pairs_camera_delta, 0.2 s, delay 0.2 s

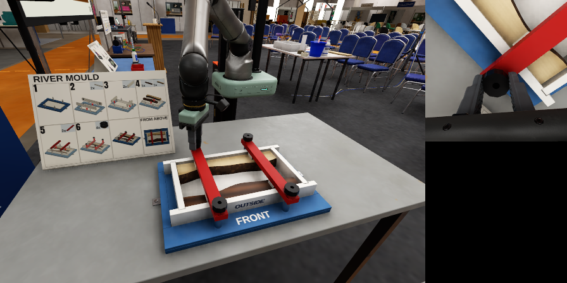R -54 5 632, -2 85 53, -34 49 -80, 31. Base. Camera 437, 3 -85 -53

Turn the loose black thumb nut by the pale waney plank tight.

position x=+0 y=+0 z=+1 rotation rx=-0.9 ry=+44.1 rz=+27.8 grip=-31
